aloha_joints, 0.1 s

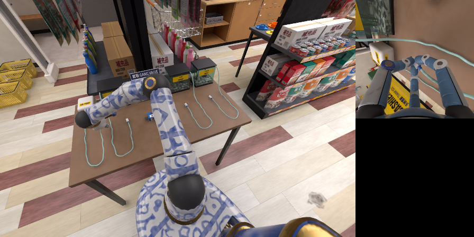R joints 31 61 66 103 73 -63 122, 660 55 877, 57 -21 -79, -55 62 -56, 7, tips 0 -9 144, 11 2 144, -13 6 146. Torso joints 498. Camera -4 97 1518, 46 -45 -77, -70 -72 0
[0.548, 1.071, 1.158, 1.794, 1.280, -1.096, 2.133, 0.05, 0.000, -0.009, 0.144, 0.011, 0.002, 0.144, -0.013, 0.006, 0.146, 0.498]

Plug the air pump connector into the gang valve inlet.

[0.746, 1.065, 1.276, 1.770, 1.555, -1.036, 2.018, 0.00, 0.000, -0.001, 0.140, -0.007, -0.002, 0.134, 0.006, -0.003, 0.135, 0.498]
